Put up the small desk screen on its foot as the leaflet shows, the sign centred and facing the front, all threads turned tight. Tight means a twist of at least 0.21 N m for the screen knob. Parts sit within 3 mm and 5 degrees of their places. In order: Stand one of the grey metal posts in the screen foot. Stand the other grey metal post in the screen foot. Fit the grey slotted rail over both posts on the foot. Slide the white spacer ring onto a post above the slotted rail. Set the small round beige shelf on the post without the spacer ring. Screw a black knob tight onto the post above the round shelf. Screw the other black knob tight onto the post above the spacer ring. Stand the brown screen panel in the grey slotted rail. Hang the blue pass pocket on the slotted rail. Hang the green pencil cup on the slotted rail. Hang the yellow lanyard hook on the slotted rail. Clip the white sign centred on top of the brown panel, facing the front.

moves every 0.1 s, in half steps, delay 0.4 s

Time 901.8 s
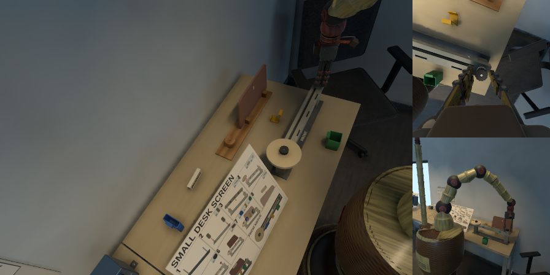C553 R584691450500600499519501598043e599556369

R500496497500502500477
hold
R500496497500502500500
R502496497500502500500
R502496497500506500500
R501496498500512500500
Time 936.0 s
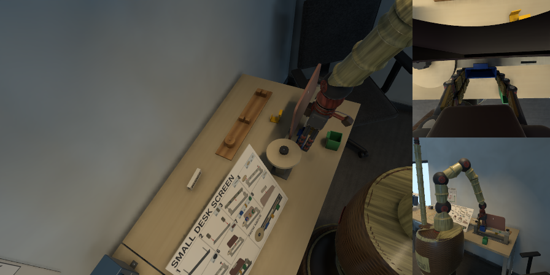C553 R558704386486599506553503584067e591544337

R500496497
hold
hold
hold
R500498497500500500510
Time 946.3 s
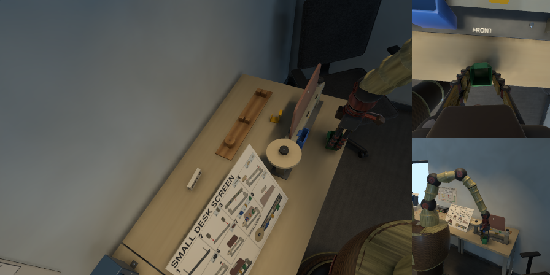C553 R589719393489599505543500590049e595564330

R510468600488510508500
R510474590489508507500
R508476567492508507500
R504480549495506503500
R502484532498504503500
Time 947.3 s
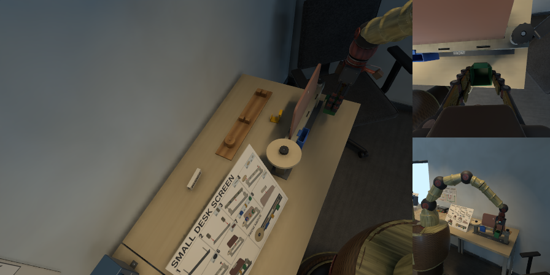C553 R591699423481598493552516584049e599569342

hold
hold
hold
hold
R489494504498500499500
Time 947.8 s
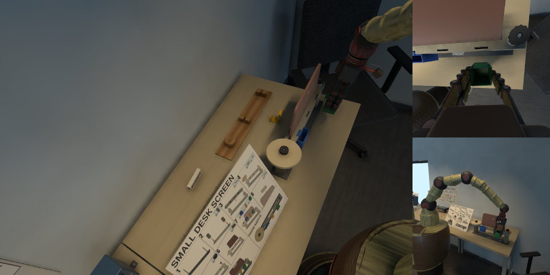C553 R591698424481598493552516584049e599569343

R478494511
R469494516497500498500
R470496515
R477494513
R484496508
R490496503
R496496499
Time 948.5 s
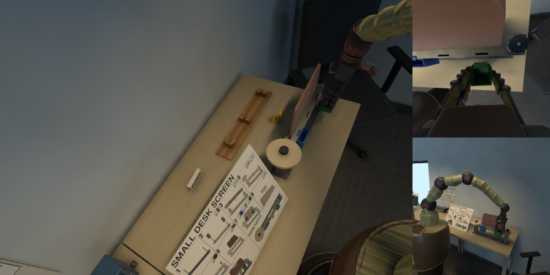C553 R587698426482598492552516584049e597571345

hold
hold
R498498499
R498502499
R498506499
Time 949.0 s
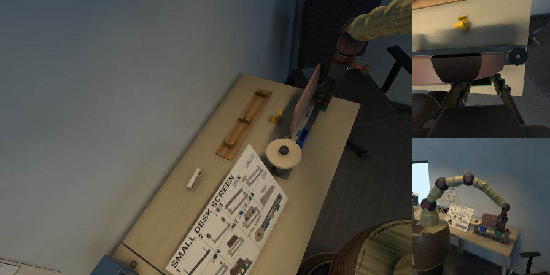C553 R584698428482598492552517584049e595572346

R498508499
R500506500
R500502503
R502502504505500497500
R500504503512500492500
R499506502517500488500
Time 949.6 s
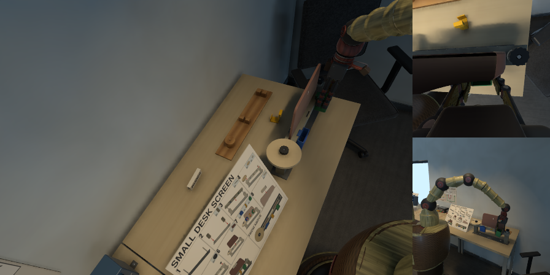C553 R584699428482598491552517584049e595573347

R499508502519500489500
R497508500515500491500
R498506499
R498504499
hold
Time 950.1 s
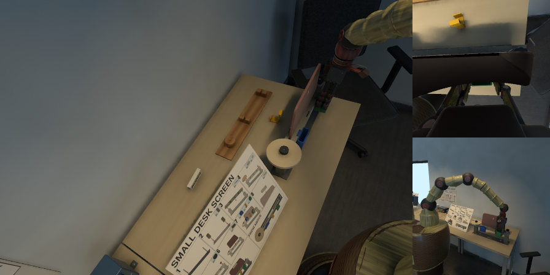C553 R584701429487599498553509585049e594572345

hold
R500496497500500500500
hold
hold
hold
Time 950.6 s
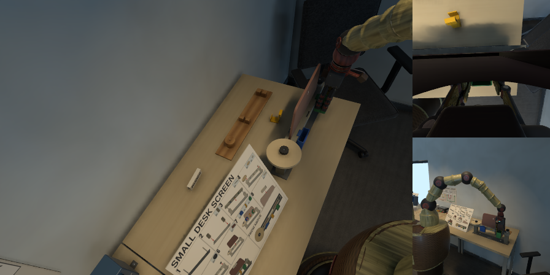C553 R584703429490599505553501585049e593570343

R501496496
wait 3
R501496498500500500517
R501498498
R500500500
R498500499501500498500
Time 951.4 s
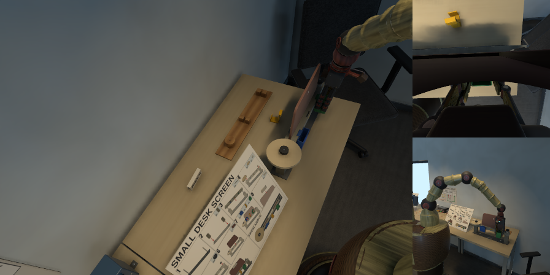C553 R584703429490599505553501585049e593570342

hold
R500496497
hold
hold
hold
R502496497
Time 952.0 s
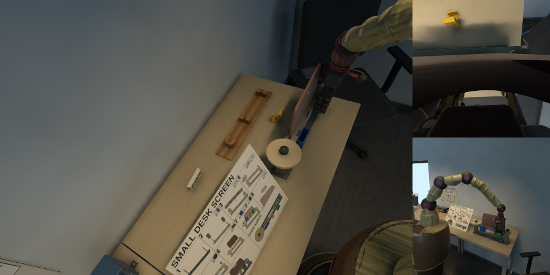C553 R584703429491599505553500585066e592570343

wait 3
R517484485
R533466475
R540432473500500500500
R532402477
R517376488
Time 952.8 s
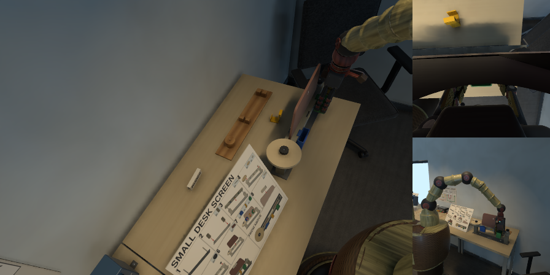C553 R584703429491599505553500585066e592570343

R507364495
R499358502497502500500
R494358501497506500500
R483360502496526499500
R468368505493548499500
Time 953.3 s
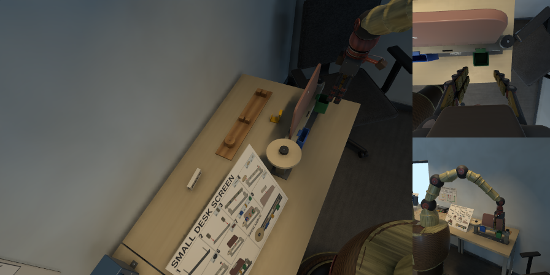C553 R591683424491599506553500585066e596558333

R448402507491576498500
R434442512490596500500
R427478511490606500500
R429494512491608498500
R431504509493608497500
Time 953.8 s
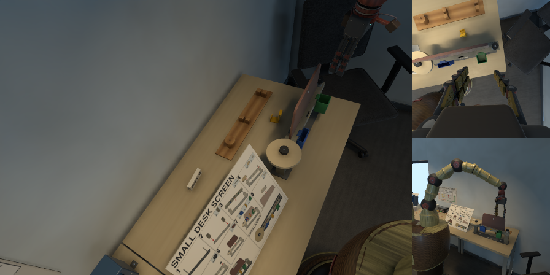C553 R587649425492600504571502570066e594547323

R431504509495608496500
R430504508497608498500
R430502508497606498500
R430504508498606496500
R430504511501608496500
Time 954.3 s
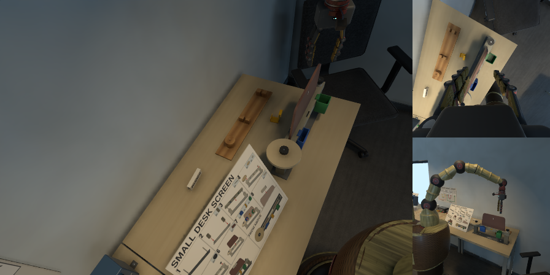C553 R571646428497600501600503495066e586548326

R431506509501608496500
R431510509501608496500
R431532509502606494500
R434560509502602494500
R449594506504580495500
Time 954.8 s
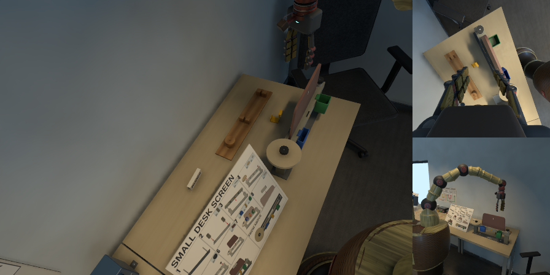C553 R552648431502600499547498412066e577553332

R466618504502554497500
R486632499503528500500
R495634496
R501624496
R502614494
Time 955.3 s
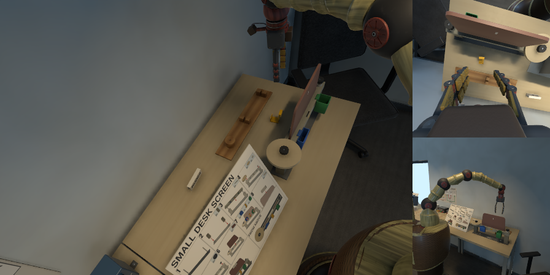C553 R536663434507600497467499405066e567564340

R502592497503500500500
R502574497
R501546498
R501526496
R501510496
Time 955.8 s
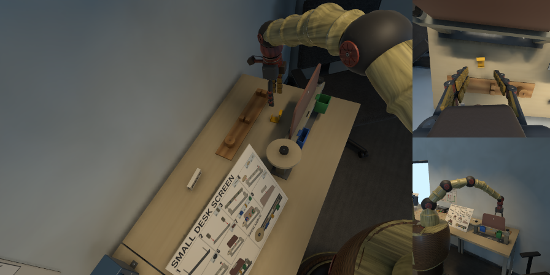C553 R534695434506600496460499408066e563578347

hold
hold
hold
hold
hold
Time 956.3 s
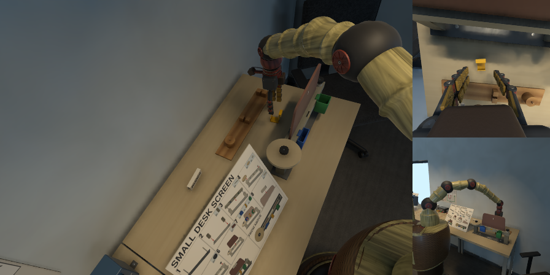C553 R535705434507600497460500409066e562584350

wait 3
R500516497500498500480
R500538497
R500556497
R498556499502500501500
R500554497
R501552496
R502544497
R501532496
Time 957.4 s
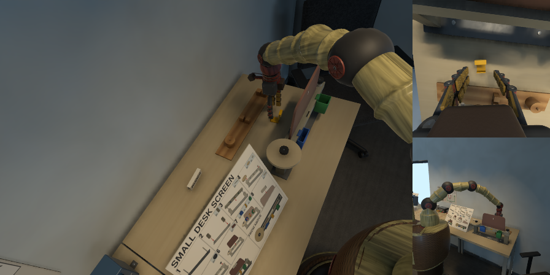C553 R534713434507600497460500408065e561588352

R501514498
R500502497
hold
hold
R501496498500500500472
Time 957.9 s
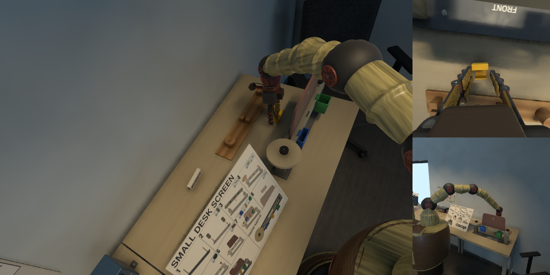C553 R534725434506600497460500408046e560596354

hold
hold
hold
hold
hold
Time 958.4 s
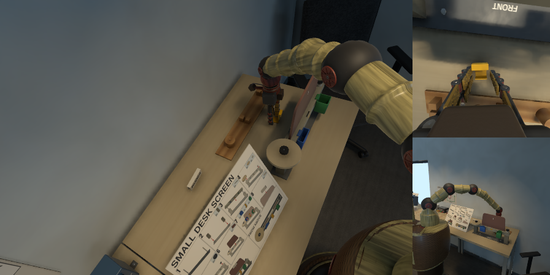C553 R534725434506600497460500408046e560596355

hold
hold
hold
hold
hold
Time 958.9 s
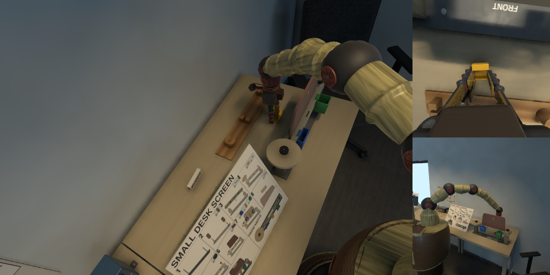C553 R534725434506600497460500408030e560597355

hold
R500472497
R500444497
R500406497
R501386496
R501366498
R501360498
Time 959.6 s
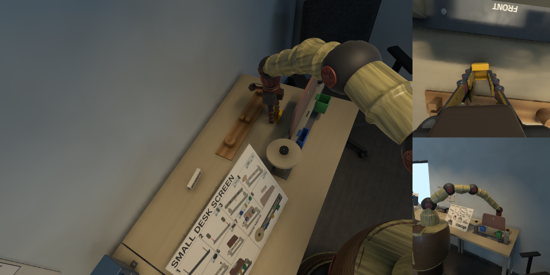C553 R534725434507600497460500408029e560596354

R500356500
R501358498
R500356497
R501358496
R502356497500496500500
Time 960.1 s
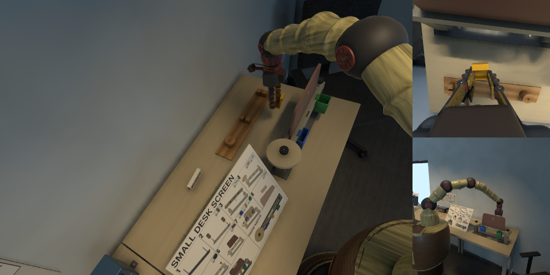C553 R534697434506600498461501408029e563579348

R511360493497490500500
R532370477496466502500
R555390460493440505500
R580434441494416508500
R594474434493402509500
